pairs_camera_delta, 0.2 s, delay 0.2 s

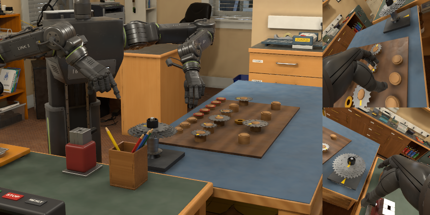R -162 -39 1434, 15 86 49, 85 13 -50, 61, tips 12 -11 103, 12 89 104, 5 37 62, -8 34 55, -18 33 50. L 102 -16 1825, -9 97 23, -26 -24 94, 52, tips 13 -7 104, 20 -72 105, 5 -72 105, -8 -34 55, -18 -33 50. Base. Camera 557, -1 -97 -26

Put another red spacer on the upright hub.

R: position x=-37 y=-16 z=-5 rotation rx=+0.4 ry=+3.7 rz=+1.1 grip=-1 thumb thumb_x=+0 thumb_y=+0 thumb_z=+0 index index_x=+0 index_y=-1 index_z=+1 middle middle_x=+0 middle_y=+0 middle_z=+0 little little_x=+1 little_y=+1 little_z=+0 | L: position x=+34 y=+3 z=+103 rotation rx=+1.2 ry=+14.6 rz=-0.4 grip=+1 thumb thumb_x=+0 thumb_y=+0 thumb_z=+0 index index_x=+0 index_y=+0 index_z=+0 middle middle_x=+0 middle_y=+0 middle_z=+0 ring ring_x=+0 ring_y=+0 ring_z=+0 little little_x=+0 little_y=+0 little_z=+0 | base forward=+0 left=+0 turn_left=+0.0
